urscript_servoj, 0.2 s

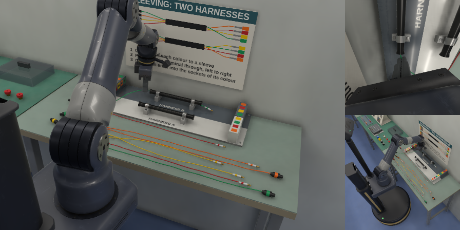R joints -14 54 62 3 60 -103, 620 151 48, 5 6 -100, -90 -42 -7, 0. Torso joints 456. Base. Camera -381 -430 691, 76 34 -55, 44 -89 6
servoj([-0.2438, 0.9455, 1.0900, 0.0589, 1.0399, -1.7918])
rq_move(254)
set_torso([0.456])
set_base([0.000, 0.000, 0.0000])

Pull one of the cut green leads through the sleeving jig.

servoj([-0.2470, 0.9451, 1.0903, 0.0470, 1.0368, -1.7809])
rq_move(255)
set_base([0.000, 0.000, 0.0002])
